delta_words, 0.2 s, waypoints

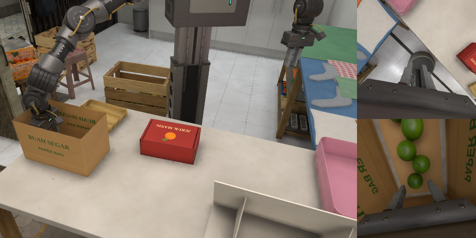R -453 711 843, 3 99 10, -29 10 -95, 57. L 464 411 1012, 0 100 0, -96 0 -27, 22. Base. Camera 1533, 3 57 82, 100 -6 0

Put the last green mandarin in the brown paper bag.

R up 50 tipaway 0 L right 1 up 1 tipaway 0 B500500500
